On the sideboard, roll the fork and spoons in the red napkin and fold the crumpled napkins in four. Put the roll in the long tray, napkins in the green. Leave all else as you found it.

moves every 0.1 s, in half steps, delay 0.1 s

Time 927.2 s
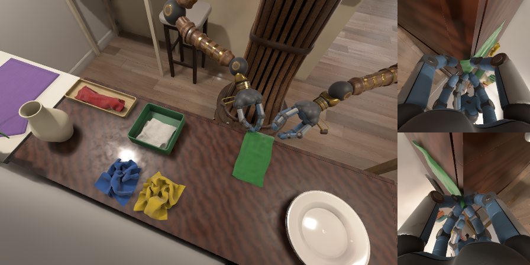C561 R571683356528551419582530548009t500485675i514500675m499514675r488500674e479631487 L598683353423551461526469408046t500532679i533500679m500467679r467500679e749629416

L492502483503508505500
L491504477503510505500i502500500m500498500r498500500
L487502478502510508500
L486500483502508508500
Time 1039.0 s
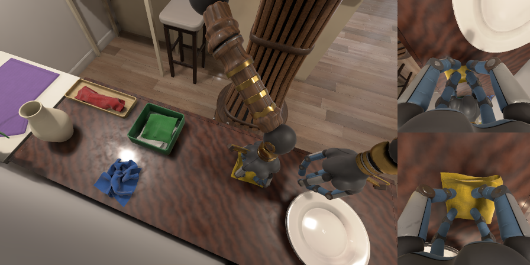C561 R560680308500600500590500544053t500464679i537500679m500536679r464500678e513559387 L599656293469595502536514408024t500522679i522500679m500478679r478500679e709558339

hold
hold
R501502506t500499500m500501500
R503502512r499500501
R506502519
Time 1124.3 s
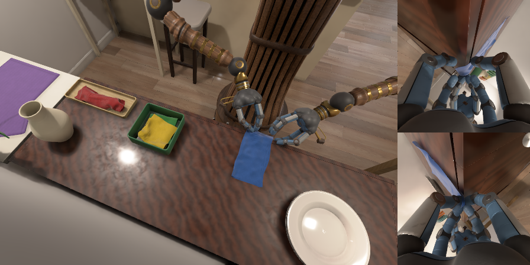C561 R570683356528551419582530548004t500487676i514501675m500511675r488499675e466610463 L594684347417547469520473406050t500535679i534500679m500465679r465500679e748623401

L480496504
Rt500503498r504501498 L483496506
L483498508
L483498508
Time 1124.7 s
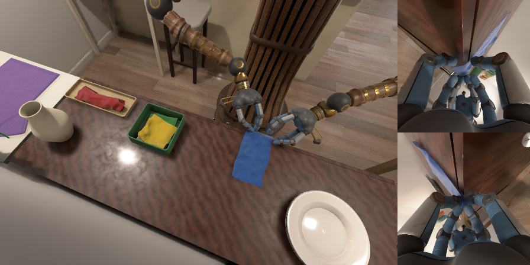C561 R570683356528551419582530548004t500487676i514501676m500510675r488499675e466610463 L590683348417547470519473406050t500535679i534500679m500465679r465500679e745624399

L483498508t500499500i499500500m500501500r502500500
L484498510t500498499i497500499m500504498r504500498
L486498509t500495498i492500497m500508497r509500497
L487498507t500493498i490500496m500511496r511500496
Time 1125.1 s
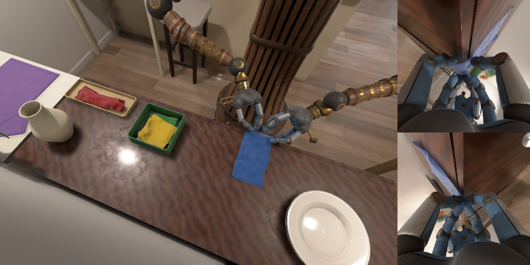C561 R570683356528551419582530548004t500487676i514501676m500510675r488499675e466610463 L587683349417547470519473406049t500535679i534500679m500466679r466500679e742627399

L489496507t500502501i502500501m500498501r498500501e491512504
L495496505t500499501i501500502m500499502r499500502
L501496504t500503501i505500502m500496502r496500502
L502496502t500497499i497500499m500503499r504500499
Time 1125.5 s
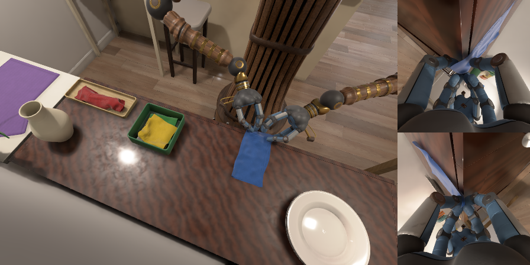C561 R570683356528551419582530548004t500487676i514501676m500510675r488499675e466610463 L584683350417547470519473406042t500532678i530500678m500471678r471500678e741630400

L504496501t500498501i498500501m500502501r502500501
L505498503t500497501i497500501m500503501r503500501
L507498503t500496501i497500501m500503501r503500501
L509500502t500495500i495500500m500505500r505500500
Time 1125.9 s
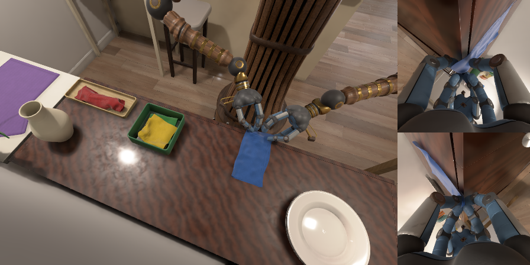C561 R570683356528551419582530548004t500487676i514501676m500510675r488499675e466610463 L585682350417547470519473406038t500529679i528500679m500472679r473500679e741629400

L509502504t500495500i495500500m500505500r505500500
L507502503t500495500i495500500m500505500
Lt500497499i496500498m500504498r505500498
Lt500499500i499500500m500501500r501500500
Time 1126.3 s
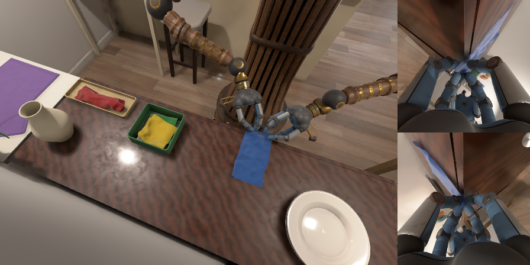C561 R570683356528551419582530548004t500487676i514501676m500510675r488499675e466610463 L586683350417547470519473406026t500523679i523500679m500478679r478500679e743628401

L500498502t500498499i498500499m500503499r503500499
Lt500500501i501500501m500499501r499500501
Lt500496500i496500500m500504500r505500500
Lt500496500
Lt500495500i495500500m500505500r505500500
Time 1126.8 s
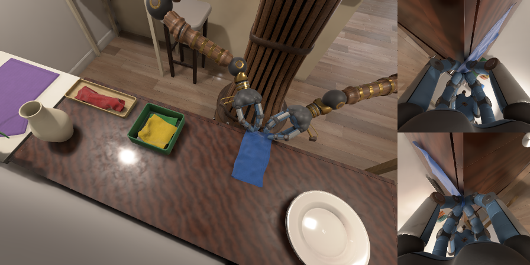C561 R570683356528551419582530548004t500487676i514501676m500510675r488499675e466610463 L587683350417547470519473406019t500519679i520500679m500481679r482500679e743628401

Lt500495500i495500500m500505500r505500500
Lt500495500i495500500m500505500r505500500
Lt500495500i495500500m500505500r506500500
Lt500495500i495500500m500506500r506500500
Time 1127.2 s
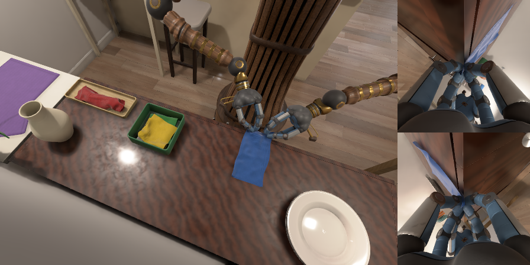C561 R570683356528551419582530548004t500487676i514501676m500510675r488499675e466610463 L587683350417547470519473406008t500513679i515500679m500486679r487500679e743628401

Lt500494499i494500499m500506499r507500499
Lt500493499i492500499m500508499r509500500
Lt500492498i496501498m500510500r510500499
Lt500490499m500511499
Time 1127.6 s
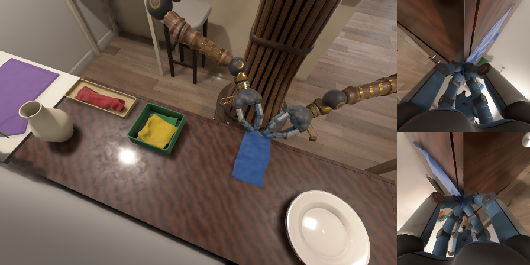C561 R570683356528551419582530548004t500487676i514501676m500510675r488499675e466610463 L587683350417547470519473406006t500512682i514499682m500487682r490500683e743628401

Lt500489498i491501496m500511496
Lt500490494i484501494m500516493r515500493
Lt500486491i479501491m499521490r520501490
Lt500485490i477501489m500524488r522501489
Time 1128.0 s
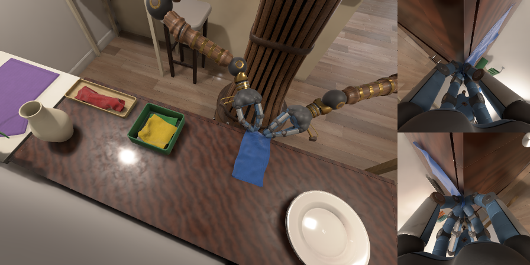C561 R570683356528551419582530548004t500487676i514501676m500510675r488499675e466610463 L587683350417547470519473406003t500510683i515499683m500488684r490499684e743628401

hold
hold
Lm500522489
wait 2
R500496500502500500500 L500496500502500500500
R500492498504502501500 L500492498504500499500
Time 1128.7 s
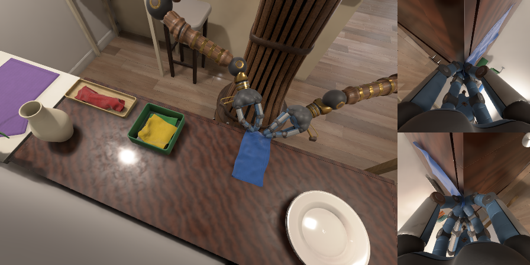C561 R570683356528551419582530548004t500487676i514501676m500510675r488499675e466610463 L587683350417547470519473406002t500511682i514500683m500490684r491500683e743628401

R499488494508504500500 L499486494507500496500
R496482493513506501500 L496480493511500495500
R495476489516506500500 L496474491513498493500
R497474486521508501500 L495472489515498493500
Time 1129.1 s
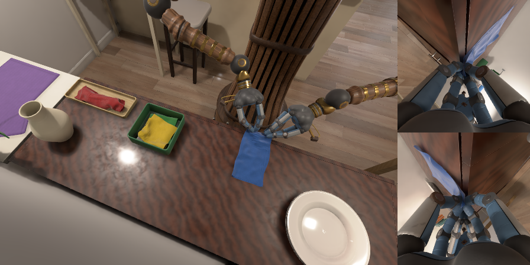C561 R569680355525558422584527547004t500487676i514501676m500510675r488499675e465605457 L586679349418551473519480404002t500511682i514500683m500490684r491500683e743624395

R497472486523508501500 L495472489517500492500
R497472486523508501500 L495472487517500492500
R495474485521508502500 L495470485517500492500e485454442
R495474485520506500500 L495472485517500492500e483452442
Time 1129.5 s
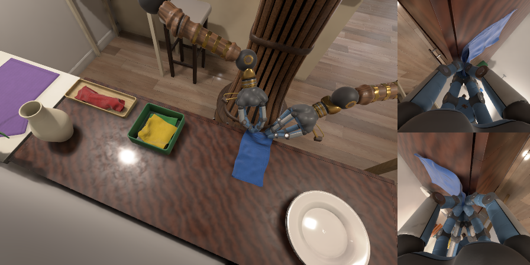C561 R568675352520570432587519546004t500487676i514501676m500510675r488499675e465592443 L585674346422559480519491402002t500511682i514500683m500490684r491500683e741615382

R493474485522504497500 L495474485518500490500t500486492i481500490m500520490r519500490e479442433
R492476483523502495500 L494474483520498489500t500485492i479500489m500522490r521500490e476434430
R492476481523500495500 L492474481520498489500t500484491i479500488m500522489r521500489e473430432
R492476481521500493500 L492476481520500489500
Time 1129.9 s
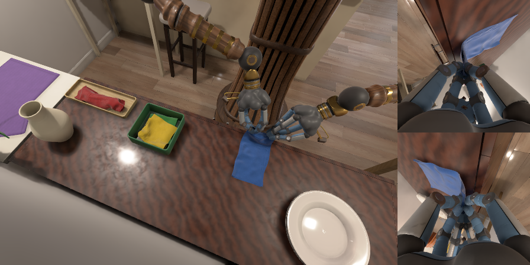C561 R567670348521580444588509546004t500487676i514501676m499510675r488499675e466577432 L584668342427567488520504402002t500512682i514500683m500490684r491501683e737603369

R490478482521500493500 L494476481520500489500
R490478482523502493500 L492478481520500489500
R489480480523502495500 L491480477520500489500
R487484478521500495500 L492482475520500489500
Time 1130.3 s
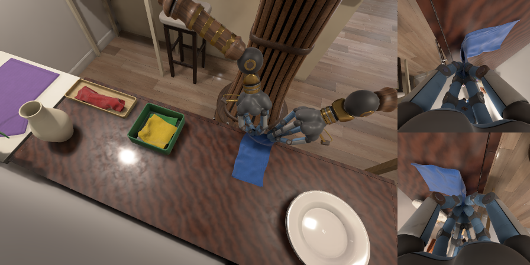C561 R565666344524587456589498546004t500487676i514501676m499511675r488499675e468559424 L582664338432573498521517404002t500511682i514500683m500490684r491501683e730588356

R487486478521500495500 L492482475518500490500
R487488476520500496500 L490486475516500490500
R486488474520500496500e526470472 L490488474516500490500
R487490476519500494500e521488477 L490492474518500490500
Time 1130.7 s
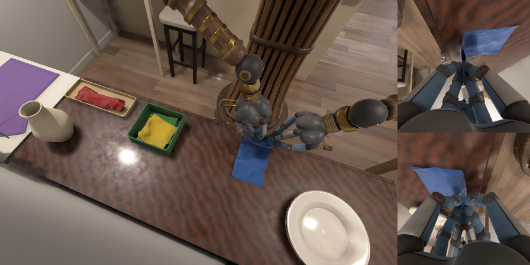C561 R563663338528592472589486544004t500487676i514501675m499511675r488499675e474546417 L580661332438578510523530408002t500511682i514500683m500490684r491501683e723579349

R485492477519500494500 L492492473516500490500t500485492i480500490m500521490r520499491
R485494479520500496500 L492492473516500490500t500487493i484500492m500516492r515499493
R487496480516500497500 L491492477514500491500i483500491m500518491r517499492
R488496484514500497500 L494492481513500493500t500486492i481500490m501520491r519500491
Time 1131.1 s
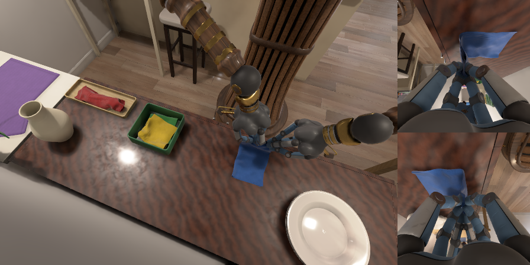C561 R560661333532593485588476541005t500487676i514501675m499511676r488499675e477546414 L578659326444580521526541412003t500512682i514500683m499490684r491501683e715578345

R492498492510498498500 L495494489509500494500t500486493i483500491m501518492r517499492
R495498497506498499500 L499496494t500485492i481500490m501519490r519499490
R496500501502500502500 Lt500485492i480501489m501521489r520500490
L502498502500500500500t500484491i479501488m501522489r522499489
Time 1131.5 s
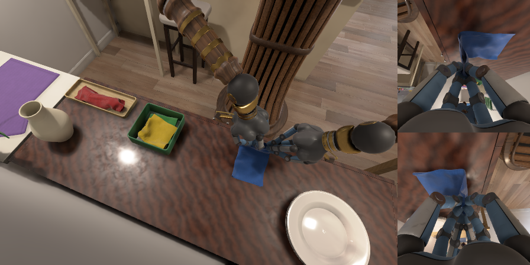C561 R559660330534594492587471540005t500487676i514501675m499511676r488499675e478550412 L577659323446580526527545415002t500511682i513500683m499490684r491501683e710578343

L502498502
R497500505
hold
R496502501500500500500 L500500500500500498500
R493504497502500500500 L499502496502500498500e487498495
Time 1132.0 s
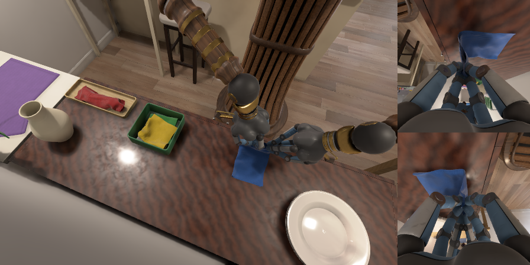C561 R559660330534594492587472540005t500487676i514501675m499511676r488499675e478550412 L577658323446580526527545415002t500511682i513500683m499490684r491501683e710578343

R490506490504498499500e508518490 L498506490503498497500e478502493
R490508484505498497500e511526487 L495508485505498497500e474508494
R487512480507498496500e513538487 L491508479507498494500
R485512479507498496500e518540482 L490510475507498494500
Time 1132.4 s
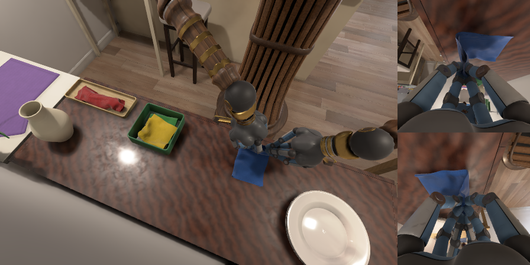C561 R558662327536593495586468539005t500487676i514501675m499512676r488499675e479553411 L576660320448580528529548417002t500511682i513500683m499490684r491501683e706578342

R485512479507498494500e520536481 L491512477507498494500t500485492i480500489m501520490r520499490
R487512476507498494500e522536481 L491512477507498494500t500484491i479500488m501522489r521499489
R487512476509498496500 L491512477509498494500
R487512476509498496500 L490512475509498494500
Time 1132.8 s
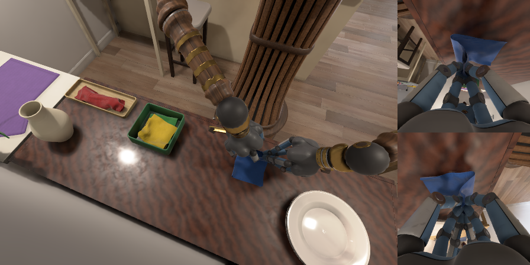C561 R555665322540591502584462539005t500487676i514501675m498512676r488499675e482559408 L573663315451581533532552421002t500512682i513500683m499490684r491501683e699580340

R487512476507498496500 L490510475507498494500
R487514478507500496500 L491514479507498494500t500485492i480500490m501520490r520499490
R487516478507500496500 L491516479507498494500t500484491i479500489m501522489r522499489
R487518480507498496500 L492516481507500494500
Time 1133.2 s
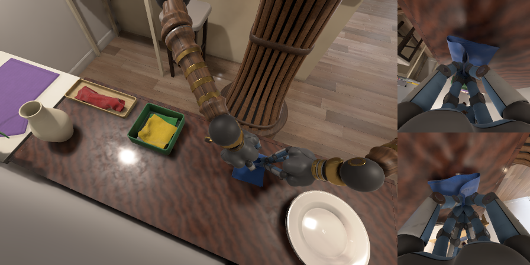C561 R553667316544589509582456536005t500487676i514501675m498512676r488499675e488567403 L571666309453580538535556425002t500512682i513500683m499490684r491501684e690582339

R489518480506498499500 L492518481505500495500
R489520480506498499500 L494520481505498495500e448508497
R489520480506498499500 L494520483505498497500e446508498
R490520482506500499500 L494518483505498497500
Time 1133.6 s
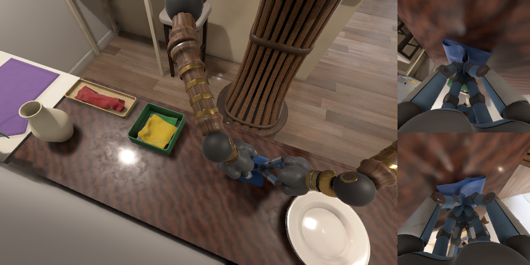C561 R551671311546588514581452535005t500487676i514501675m498512676r488499675e496574399 L569670306456579542537558428002t500512682i513500683m499490684r491501683e680585338

R490518484506500499500 L495518485505498497500
R491516486505498497500 L495516487505500497500
R493512489504498499500 L495512489503500495500
R494510493502500500500 L496508493502498498500
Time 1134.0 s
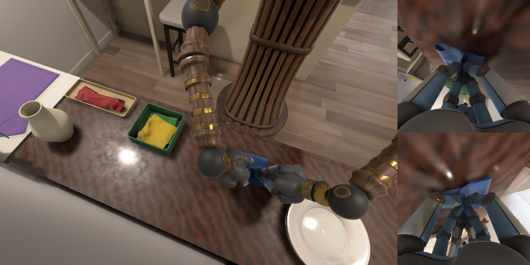C561 R549676307548585519579448533005t500487676i514501675m498512676r488499675e508580393 L567675301457578546539562432002t500512682i513499683m499490684r491501683e671587339

R496504499502500500500 L499504496502500498500
R498500502 L502502500
R498498502 L502500502
hold
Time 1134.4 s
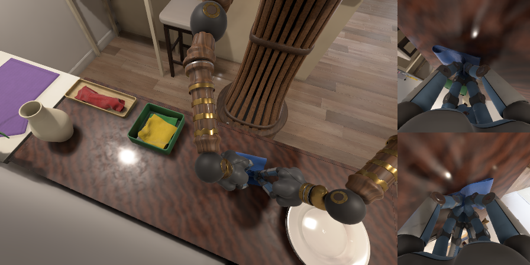C561 R548677305549585520578447533005t500487676i514501675m498512676r488499675e514582391 L567676300458578546540562433002t500512682i513499683m499490684r491501683e666588339

R499498504
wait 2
R499496504
R500496502498500500500 L502498502500498500500
R500496500496498501500 L504498501
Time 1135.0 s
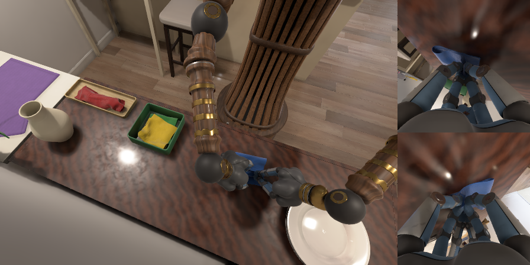C561 R548678305549585520578447533005t500487676i514501675m498512676r488499675e515582390 L567676300458578546540562433002t500512682i513499683m499490684r491501683e666588339

R500498498494498501500 L505498503500498500500
R501496496492498502500 L505500503
R499496496494496501500 L507500503500496498500
hold
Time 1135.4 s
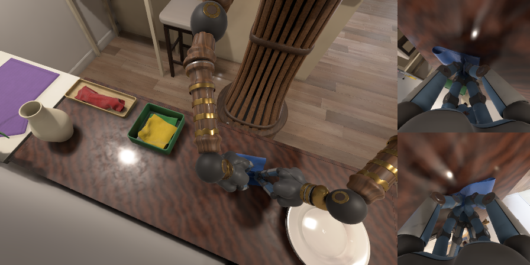C561 R548678304548586518578449536005t500487676i514501675m499512676r488499675e514582391 L567676300457578546541562433002t500512682i513499683m499490684r491501683e667588339

R501496504498500502500
R499496504 L503498503
hold
hold
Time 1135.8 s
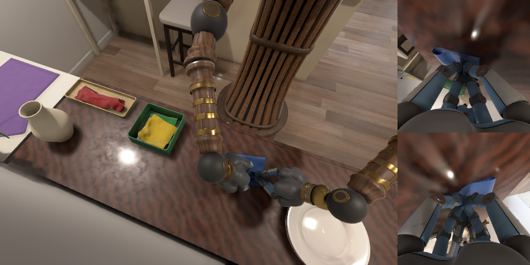C561 R548678303548586517578450537006t500487676i514501675m498512676r488499675e514582390 L567676300457578545543562434002t500512682i513499683m499490684r491501683e668588339

R497496505496500501500 L504498501496500501500m501522489r521499489
R497494505495500503500t500499500i498499499m502498498r500501500 L504498501495500503500t500491494i487501492m501514493r513499493
R497492505493500504500t500493502i506499502m502506501r493501502e488490503 L505496503495502503500t500504497i501501495m501498496r497499496
R497492503492500502500t500489503i510499503m502511502r488500504e490488502 L504496501492500502500t500511498i511500496m501493494r493499494
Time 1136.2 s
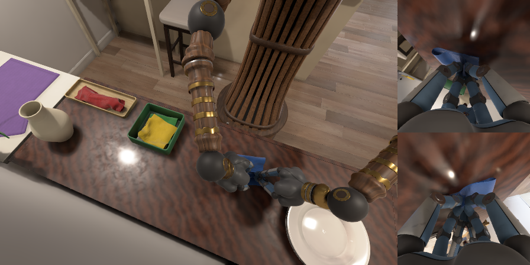C561 R548678303547587516578451538007t500486676i514501675m498513676r488500675e512581391 L567676299456578544542561433003t500512682i513500683m499490684r490501684e670588339

R497492503494500501500i511499503m501511502r489500503e495494503 L502498502492500502500t500510497i511500496m501483495r484498498
R499494504495500503500i507499502m500508502r493500502 L502498502494500501500t500510499i512500499m501477499r486498499
R500494500495500503500m500503501 L500498500496500501500t500504499i505500500m500489500r491499500
R500496500496500501500 L500498498496500501500t500502500i501500501m500498500r497500499
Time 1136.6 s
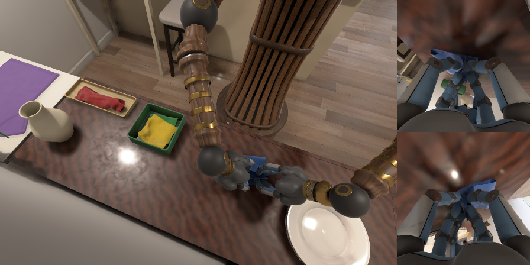C561 R547677303545588512579454540028t500476679i524500679m500524678r477500678e506578393 L568676299455580540541558430027t500523679i524500678m500477678r478500680e674588339

R497498497496500501500 L499498496497500503500
R494498493494500501500 L498496492497500503500
R494496491492500502500 L500496490494500501500
R494496491493500504500 L499498488492500502500
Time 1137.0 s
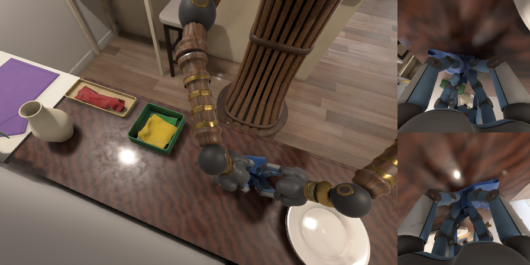C561 R547677301544589509580457542029t500476679i525500679m500525679r476500679e505577394 L568676297453580538540557429031t500525679i525500679m500474678r476500679e674588339

R493496489493500504500 L499498486493500504500e485498499
R495498489493500504500 L499496486493500504500
R494494491490500502500 L499494486493500504500
R494490493490500502500 L499494488492500502500
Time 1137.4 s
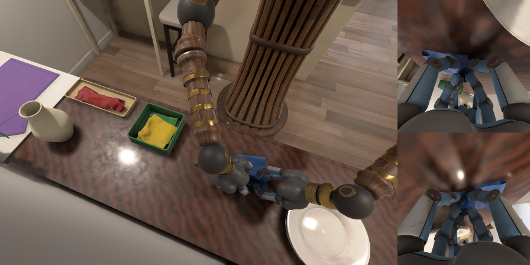C561 R545676298542591504581461544029t500476679i525500679m500525679r476500679e505576394 L567676293452581534539554425031t500525679i525500679m500475678r475500679e675587339

R491486496 L500492490492498502500
R493484497497500503500 L502486491494498501500
R494482499495500503500 L503484493497500503500
R494482501 L501482496497500503500
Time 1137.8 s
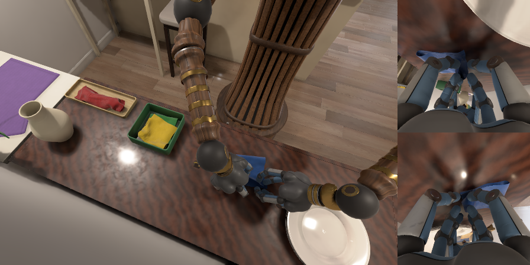C561 R543674296540592500581465546029t500476679i525500679m500525679r476500679e502575395 L567675290451582529539551423031t500525679i525500679m500475678r475500679e676586338

R494484501496502501500 L502482500496500501500
R496486501 L504480499496500501500
R498490502498500500500 L502484500
R498492502 L502486498498500500500
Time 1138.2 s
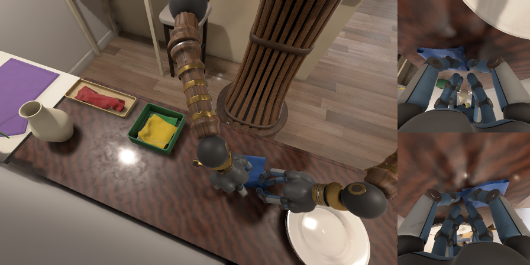C561 R542671295539592497582467546029t500476679i525500679m500525679r476500679e499572396 L568671289449582527538549422031t500525679i525500679m500475678r475500679e679585338

L502490500
L502494500498500500500
L500496502
hold
